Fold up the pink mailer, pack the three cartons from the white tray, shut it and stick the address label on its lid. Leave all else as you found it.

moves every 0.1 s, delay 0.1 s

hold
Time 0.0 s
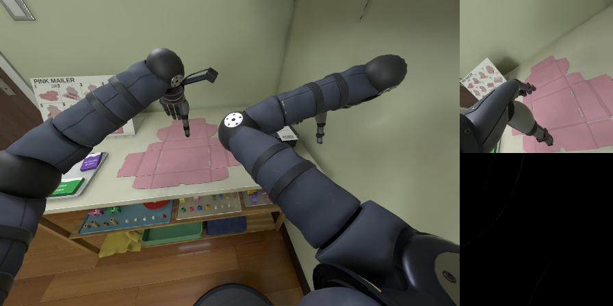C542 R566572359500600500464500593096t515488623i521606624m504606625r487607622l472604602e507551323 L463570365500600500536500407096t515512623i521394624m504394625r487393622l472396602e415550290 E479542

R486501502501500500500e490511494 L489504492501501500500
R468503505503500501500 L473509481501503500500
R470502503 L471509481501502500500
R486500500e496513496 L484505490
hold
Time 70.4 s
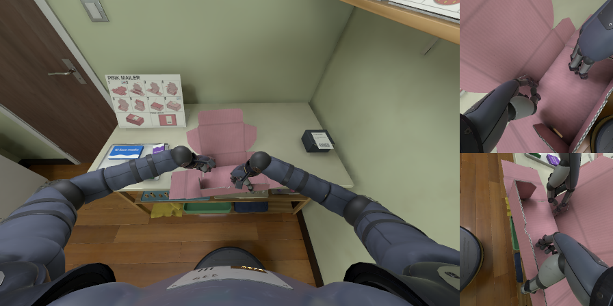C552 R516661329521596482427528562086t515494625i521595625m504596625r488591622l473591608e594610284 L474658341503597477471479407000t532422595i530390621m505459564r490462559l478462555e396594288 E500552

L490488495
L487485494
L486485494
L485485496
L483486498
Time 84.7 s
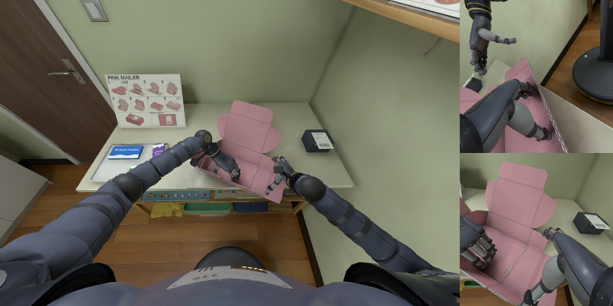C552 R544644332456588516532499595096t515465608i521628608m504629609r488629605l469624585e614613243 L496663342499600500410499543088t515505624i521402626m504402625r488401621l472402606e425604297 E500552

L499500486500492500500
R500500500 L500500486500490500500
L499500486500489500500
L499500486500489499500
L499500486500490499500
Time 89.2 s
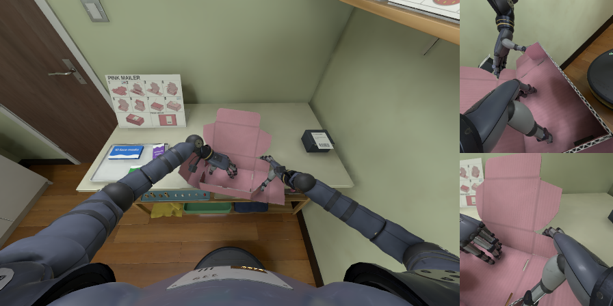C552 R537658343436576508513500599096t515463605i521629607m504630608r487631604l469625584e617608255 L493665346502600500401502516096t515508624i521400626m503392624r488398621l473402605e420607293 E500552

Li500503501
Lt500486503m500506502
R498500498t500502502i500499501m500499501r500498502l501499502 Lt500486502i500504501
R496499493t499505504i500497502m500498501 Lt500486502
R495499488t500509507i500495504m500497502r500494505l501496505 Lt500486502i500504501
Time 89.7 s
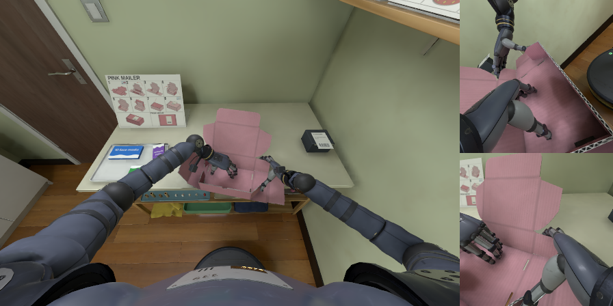C552 R537658342436576508513500599096t515464607i521629607m504630609r488630605l470624585e616608254 L493664346501600501401501516092t515504625i521401626m504393625r488398621l473401605e420607293 E500552

R494499487500500500500t500511507i500493504m500497501 Li500504501
R492500486500502500500t501507505 Lt500488502
R491500487500505500500t501503502i499495504m500498502r500497502l501498502 Li500503501
R492500489500507500500t501506504i499492505m500496502
R494499493500506500500t501510505i499490505m500495502r500499501
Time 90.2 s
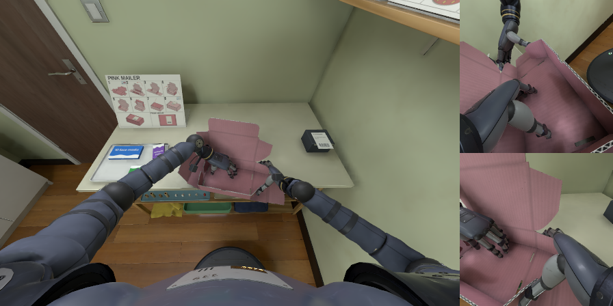C552 R534657335437576512518499598096t515474614i521625610m504626611r488624610l471619590e615612247 L493664346501600501401501516090t515502626i521402627m503393625r488398621l473401605e420607293 E500552

R497499497499504500500t501511505i500489505m500494502r500499501l500499501
R499499500t502510505i500491505m500496503r500498502l500498502 Lt500487502i500503501
R500499501t502512505i500493504
R500499501t502511505i500493504m500498502r500497502l501498502
R500499501t502511503i500492504m500497502r500497502l501497502
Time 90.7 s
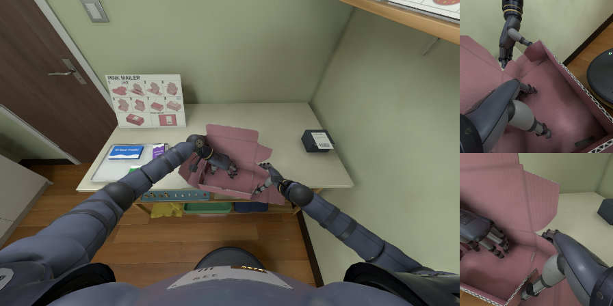C552 R533656334437577515523500597096t514488621i521618615m504619615r488621612l471617592e612614243 L493664346501600501401501516089t515502626i521402627m503393625r488398621l473401605e420607293 E500552

Ri500491504m500496502r500496503l500496503 Lt500487502i500504501m501506502
Rt502503500i500494504m500497502r500496503l500497503
Rt501495499i500496503m500499502r500496503l500497503
Rt501492498i500498502r500496502 Lt500487501m500507501
R499501500t503491497i500499500m500502500r500499500l500499500
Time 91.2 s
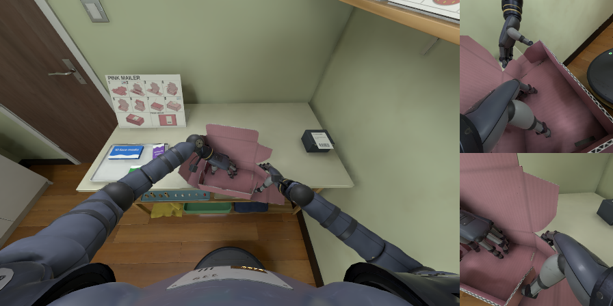C552 R533655334437577515523500597096t514491622i520616617m504615618r488615617l472612597e612614243 L493664346501600501401501516087t515500626i521403627m504393625r488398621l472401605e420607293 E500552

R499502498500498500500t502487495i501505497m500507496r500507495l499506495
R498503497500497500500t502480489i501511492m500513492r500513491l498510491
R498503498499497500500t501481487i501511491m500512491l498511489 Lt501488501m500506501
R499502498499498500500t500488489i500508493r500508493l499507491 Lt501490501i500502500
R499502498499498500500t498494492i500504496r500505495l499504495 Lt501492501i500501500m500505501
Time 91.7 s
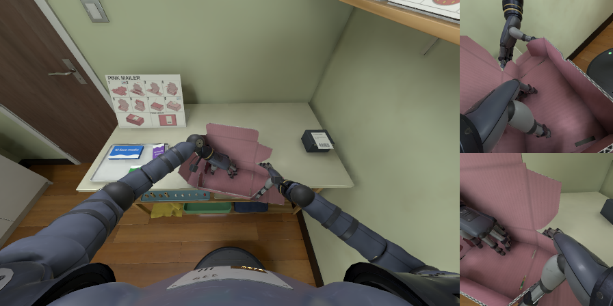C552 R533656333437577512519500598096t516466609i521629608m504629610r488626609l470623587e613613244 L493664346500600501401500516088t515501626i521403627m504393625r488398621l472400605e420607293 E500552

R498502498t499498497i500502498 Lt500493501i500499500
R498502499t501500500 Lt500495501
R496502500498503499500t501501501i500499500 Lt500496501i500498499m500504501
R493501500497507498500i500498501 Lt500497501m501503501
R489500501496511497500i500497502
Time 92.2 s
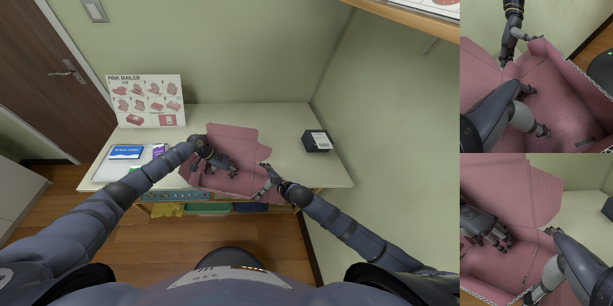C552 R532657331438577512521502598096t515463605i521633604m504630608r488631604l469624585e613614243 L493664346500600501401500516088t515501626i521404627m503394625r488398621l472400605e420607293 E500552

R487499503496515496500t500500501i500497503e469523498 Lt500495501
R487499504496517495500t501500501i500496504e464525499 Lt500492501i500499500m500504501
R486500505497518495500e458525500 Lt501490501
R487501505498515496500t507501502i500497503e463520500 Lt502491501
Rt511500502e477511500 Lt503494501
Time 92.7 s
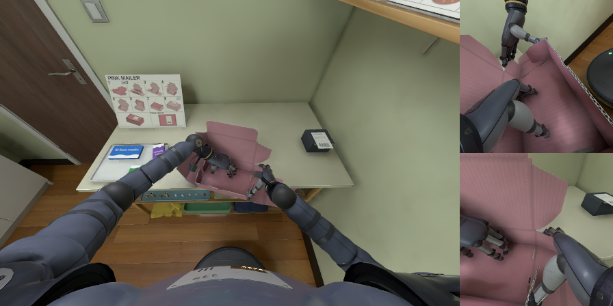C552 R527655333448583522546506589096t506464605i521630607m504630608r488631604l469624585e597624242 L492664346501600501401501516082t512499626i521407628m504398625r488398621l472400605e419607293 E500552

R494503504500504499500t514500502 Lt503498501i500495499
Rt515500502 Lt503501500i500494498m500498500
Rt517501502i500499500 Lt503503500i500493498
Rt517501502 Lt503503499i500493498
Rt518501502 Lt504503500m500495501
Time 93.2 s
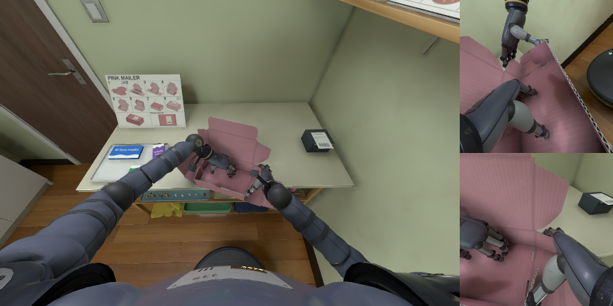C552 R526656333450584522548505587096t509463605i521629608m504630608r488631604l469624585e593626242 L492664346501600501401501517083t511502626i520407628m504401625r488398621l472400605e419607293 E500552

Rt517501502 Lt504503500
Rt517502502i499500500 Lt503503500i501492498
Rt515502501 Li501493498
Lm500493500
Ri499500500 Lt502501500
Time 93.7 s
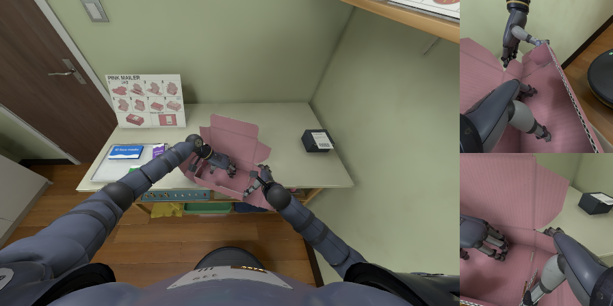C552 R526656333450584523548505587096t515463606i521629607m504630608r488631604l469624585e593626242 L492664346502600501401502516088t513506625i521403627m504404625r488398621l472400605e419607293 E500552

R498499502
R500498500499501500500t512503502i500501500
R501496498498500501500
R502495496497500501500
R501495494494500500500t508501499
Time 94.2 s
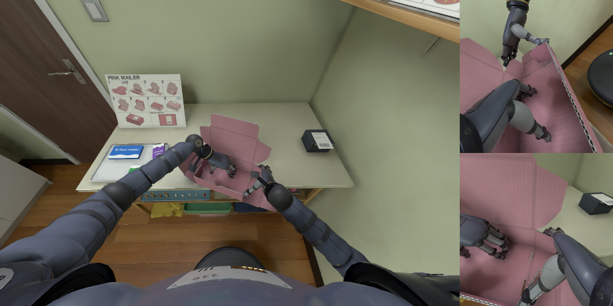C552 R527655331450584521547506588096t520465607i521631607m504630608r488631604l469624585e595626241 L493664346502600501401502516088t513507625i521403627m504403625r488398621l472400605e420607293 E500552

R497494491489500499500t507500498i500499500
R494495490488502498500t497499499
R491496492491506496500t491498499i500498501
R489498494493510494500t489498499
R487499495495512493500
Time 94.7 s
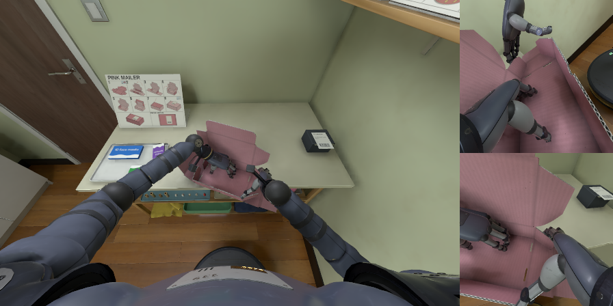C552 R524652326454588510552518583096t520464606i521631606m504630608r488631604l469624585e591627245 L493664346502600501401502516088t513507625i521403627m504403625r488398621l472400605e420607293 E500552

R489500497497510494500i499497502
R495501499
Re500499503
Ri500497502
Ri500497502
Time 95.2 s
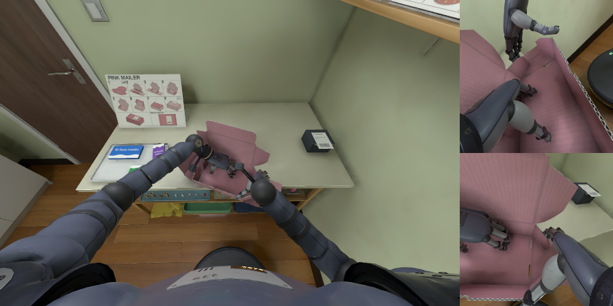C552 R521652325461591512563517576096t515464606i521630606m504630608r488631604l469624585e581631248 L493664346502600501401501516088t513506625i521403627m504403625r488398621l472400605e420607293 E500552

Ri500497502
R500501502501501499500
R499503504505502496500
R499504505506501495500
R499504504
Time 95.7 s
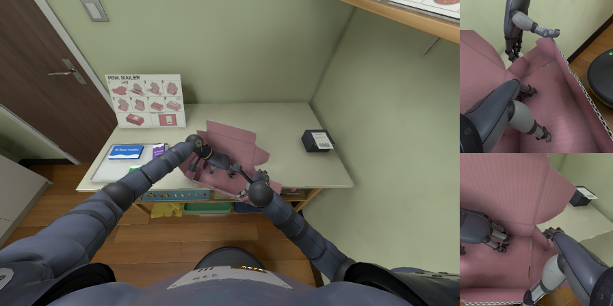C552 R521653326465592516564511576096t515464606i520629607m504630608r488631604l469624585e581631248 L493664346502600501401502516088t513507625i521403627m504403624r488398621l472400605e420607293 E500552

R500503505501500499500
R500501507i502498501
R499500508i502499501
R499501508
R500501508
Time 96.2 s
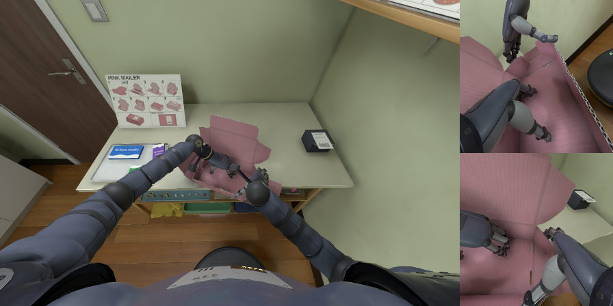C552 R521654329466592518565509576096t515463606i520629607m504630608r488631604l469624585e579631250 L493664346502600501401502516088t513507625i521403627m504403624r488398621l472400605e420607293 E500552

R500501509499500501500t501501501
R499501508i502499501
hold
Ri503499501
hold
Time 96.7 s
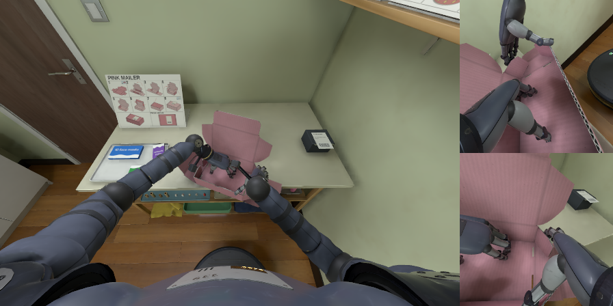C552 R521654331465592517565510576096t514463606i520630607m504630608r488631604l469624585e579631252 L493664346502600501401502516088t513507625i521403627m504403624r488398621l472400605e420607293 E500552

hold
Rt502501501
Rt502501502
R501500503499500501500
R504498504498499504500
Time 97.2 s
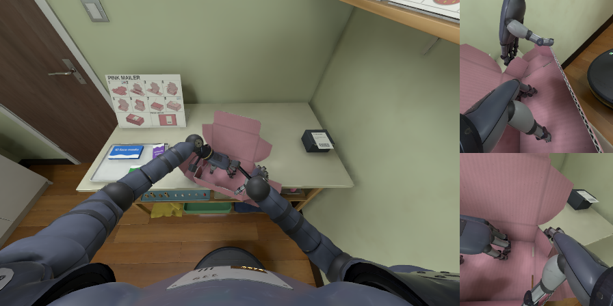C552 R521654331465592517565510576096t515463606i521630607m504630608r488631604l469624585e579631252 L493664346502600501401502516088t513507625i521403627m504403624r488398621l472400605e420607293 E500552

R509495505497498505500t501502501i500499501r500494505l501496504
R515493503497496503500t499501500m500499501r500499501l501500500
R525491502497492500500l500502498e528490504
R537489500497487496500i499499501e541484504
R541490499498483493500e545479501
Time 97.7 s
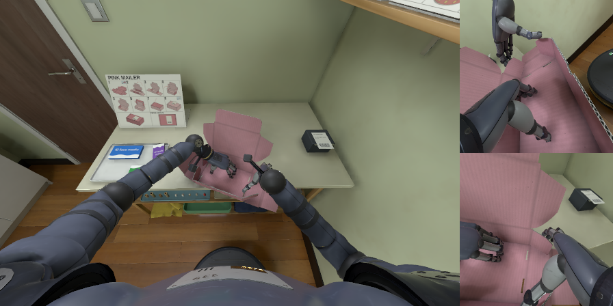C552 R529650332461591509557517580096t515465607i522629608m504629609r488629606l470624585e586628252 L493664346502600501401502516089t513506625i521403627m504403624r488398621l472400605e420607293 E500552

R535494499499480493500e543477499
R528498499500480493500
R522500500501480494500
R518502500502480495500
R517503500502479496500
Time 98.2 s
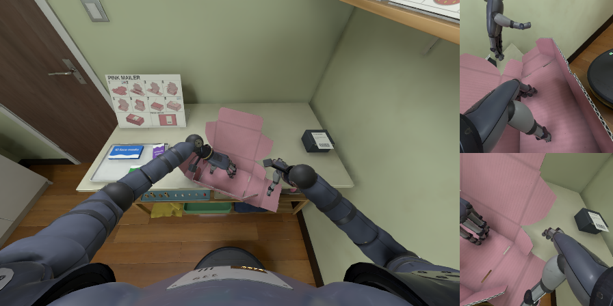C552 R546648331472596496525511596096t515465607i521628609m504629609r488629605l470624584e608617252 L493664346502600501401502516089t513507625i521403627m504403624r488398621l472400605e420607293 E500552

R517503500501479496500
R518503501502479495500
R517504500502479495500
R517503500501479495500
R517503500501478495500
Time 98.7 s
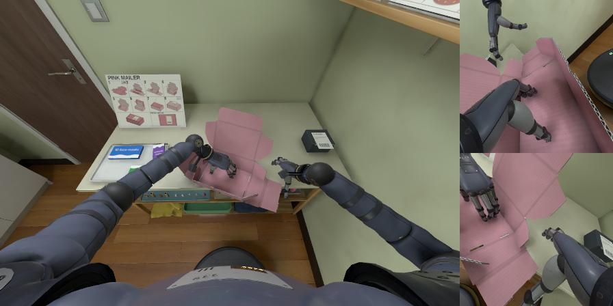C552 R555649330484598490486507599096t515465607i521628609m504629609r488629605l470624584e621604251 L493664346502600501401502516089t513507625i521403627m504403624r488398621l472400605e420607293 E500552

R517503500502478495500
R514503500502484496500
R507502500501493499500
R502501501500498500500
hold
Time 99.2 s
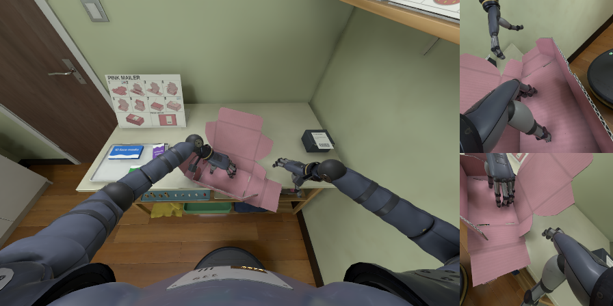C552 R562650329493599490460506591096t515465607i521628609m504629609r488629605l470624584e628594252 L493664346502600501401502516089t513507625i521403627m504403624r488398621l472400605e420607293 E500552

hold
Rt505503502i501501499
Rt533524510i502505497m500505501r499501500
Rt559555505i504507495m500512500r498503500l498500500
Rt559585485i504510493m500516497r497510496l495499501
Rt525598464i504510491m500517493r496510495l492499501
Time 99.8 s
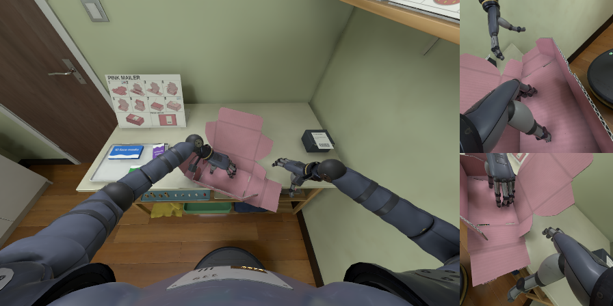C552 R562650329493599490460506591096t551489617i523633606m504636609r487631605l469624584e628595252 L493664346502600501401502516089t513507625i521403627m504403624r488398621l472400605e420607293 E500552

Rt486584460i502507494r497510494l493499500
Rt471551476
Rt483518492i500500501m500499501
Rt490500506i501493508m500473519r500493507l499498502
Rt490490514i502481517m501419519r503444523l502476517
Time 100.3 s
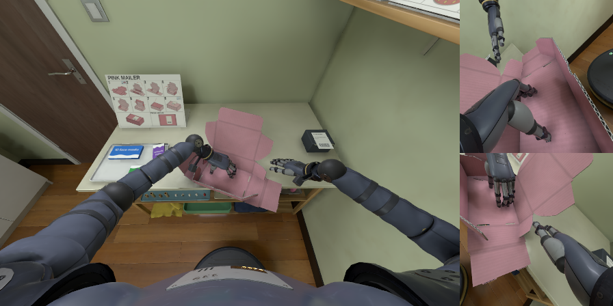C552 R562650329493599490460506591032t562601574i526643597m504653603r483645598l461623585e628595252 L493664346502600501401502516089t513507625i521403627m504403624r488398621l472400605e420607293 E500552

Rt483484517i503476518m501395477r506402499l511433513
Rt476482513i501477514m501425441r507410454l517420478
Rt483488506r507455442l513446455
Rt490494502i500492504l508484460
Rt498497500m500500494l503499486
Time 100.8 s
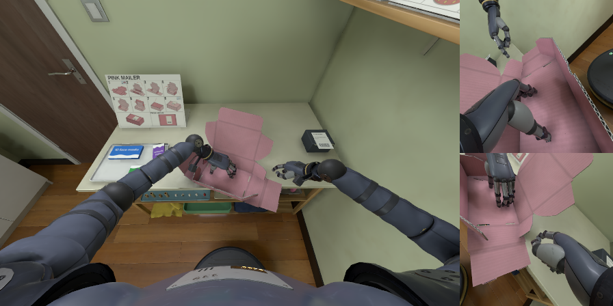C552 R562650329493599490460506591000t535582594i529613620m505540570r491537572l476537573e628595252 L493664346502600501401502516089t513507625i521402627m504403624r488398621l472400605e420607293 E500552

Rt500498501i500498501r500501495l501501495
R496503503499500500500l500501497
R490507509t500499500l500500498
R485510513499501499500t499499500l500500499
R484511514
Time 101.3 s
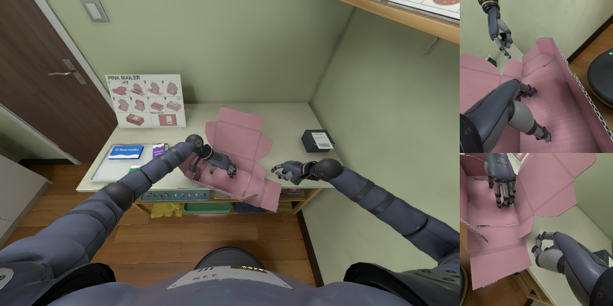C552 R560651331493599489460507591000t534579595i529610622m505540564r490538559l478537555e626597254 L493664346502600501401501516089t513507625i521402627m504403624r488398621l472400605e420607293 E500552

R484507508498503499500
R483500497496507499500
R482494489496511499500
R480491486496512499500
R478491487496513499500
